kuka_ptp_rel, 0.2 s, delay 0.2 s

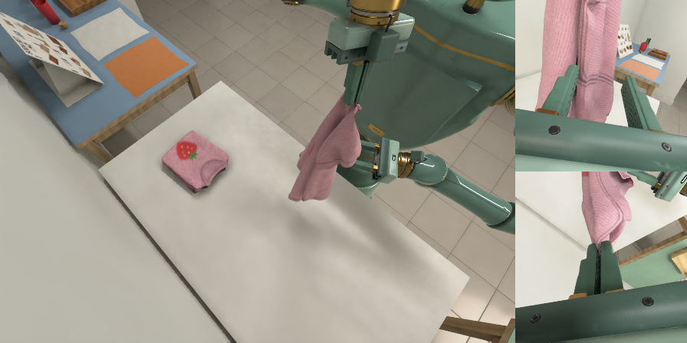R joints 123 16 -69 75 -123 132 137, 460 -34 602, 21 24 -95, -88 47 -8, 3. L joints 48 49 -71 136 -13 -22 -101, 388 1 355, 49 -87 4, -87 -49 0, 49. Torso joints 400. Base. Camera 786 67 948, -28 -31 -91, -71 71 -2

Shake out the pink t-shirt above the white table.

R: PTP_REL {A1 -0.03, A2 0.05, A3 -0.01, A4 -0.03, A5 0.00, A6 -0.02, A7 -0.07}
R: GRIP(3.6)
L: PTP_REL {A1 0.29, A2 -0.22, A3 -0.14, A4 -0.14, A5 0.27, A6 -0.17, A7 -0.04}
L: GRIP(44.3)
